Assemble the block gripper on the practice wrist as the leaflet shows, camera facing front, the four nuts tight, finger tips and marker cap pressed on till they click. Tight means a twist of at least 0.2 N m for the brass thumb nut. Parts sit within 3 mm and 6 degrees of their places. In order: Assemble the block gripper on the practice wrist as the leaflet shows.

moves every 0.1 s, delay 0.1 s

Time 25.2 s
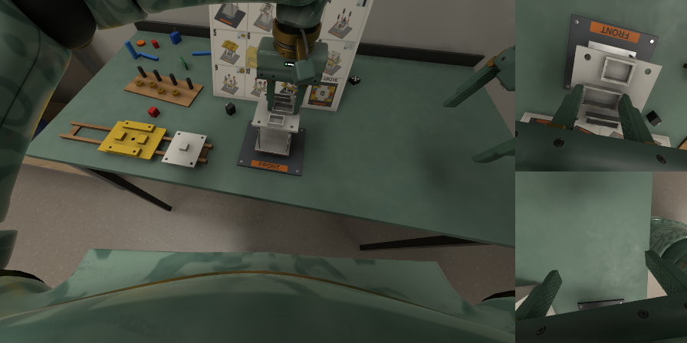C563 R591561298500600500491500400110e637529247 L515574323500600499402500519046e444520309 E502564

L499505499
L500504500
L500505500
L500507500
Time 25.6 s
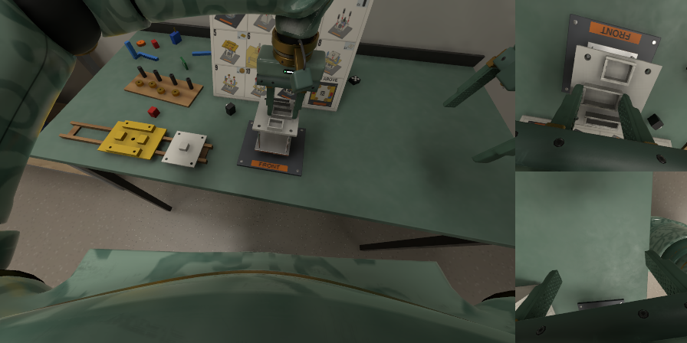C563 R591561298500600500491500400110e637529247 L515577323500600499402500519046e444522309 E502564

L499510499e500512502
L499511499e499512502
L500511500
L500506500
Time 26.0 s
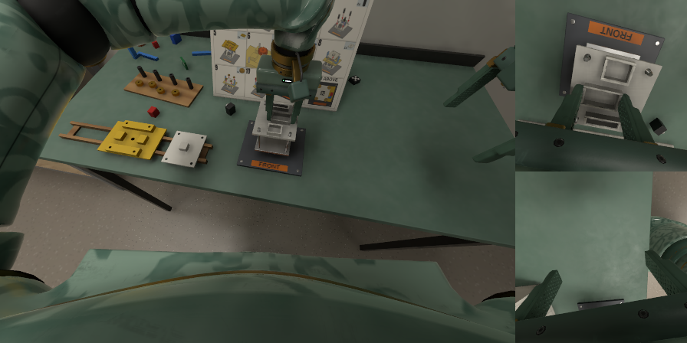C563 R591560298500600500491500400110e637529247 L515581323500600500402500519046e444526309 E502564

hold
L500499499
hold
L500502499
L500512499
